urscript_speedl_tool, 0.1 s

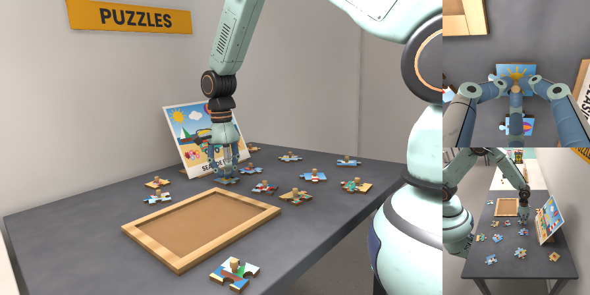R -8 263 782, 0 100 -1, -19 1 98, 8, tips 0 -13 146, 10 6 147, -10 6 147. Base. Camera 292, -2 23 97, 100 8 0

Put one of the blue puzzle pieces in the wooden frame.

speedl(in_tool([0.000, 0.000, -0.054, 0.00, 0.00, 0.00]), a=5)
rq_move(255)
set_thumb([0.000, 0.000, 0.000])
set_index([0.000, 0.000, 0.000])
set_middle([0.000, 0.000, 0.000])
set_base([0.000, 0.000, 0.00])
